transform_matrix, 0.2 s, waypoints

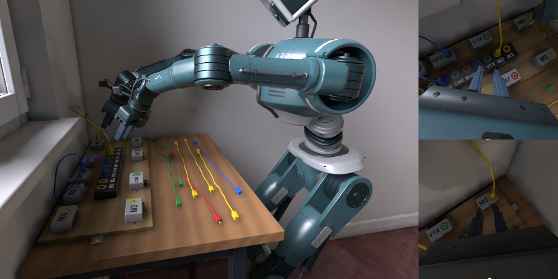R 663 -309 880, 47 -36 -81, -40 -90 16, 23. L 593 -119 880, 48 -31 -82, -62 -78 -7, 23. Base. Camera 511 822 1155, -22 -93 -30, -97 23 0
right matrix: 0.786 -0.405 0.467 0.663 -0.252 -0.900 -0.355 -0.309 0.564 0.161 -0.810 0.880; gripper: 0.023
left matrix: 0.617 -0.624 0.479 0.593 -0.545 -0.778 -0.311 -0.119 0.567 -0.069 -0.821 0.880; gripper: 0.023
base: 0.000 0.000 0.000

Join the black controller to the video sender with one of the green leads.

right matrix: 0.854 -0.277 0.440 0.649 -0.125 -0.931 -0.344 -0.285 0.504 0.239 -0.830 0.891
left matrix: 0.622 -0.662 0.418 0.579 -0.607 -0.745 -0.276 -0.079 0.494 -0.082 -0.866 0.890
